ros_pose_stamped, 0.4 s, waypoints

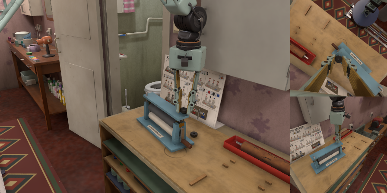R 812 -56 187, 0 0 -100, -44 90 0, 30. Base. Camera 151 -632 591, 58 72 -38, 78 -62 0
pose: {position: {x: 0.8124, y: -0.0558, z: 0.1873}, orientation: {x: -0.228, y: 0.974, z: 0.000, w: 0.001}}
gripper: {position: 0.0301}
base: {forward: 0.0000, left: 0.0000, turn_left: 0.000}

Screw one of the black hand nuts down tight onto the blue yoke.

gripper: {position: 0.0424}
base: {forward: 0.0000, left: -0.0001, turn_left: 0.000}
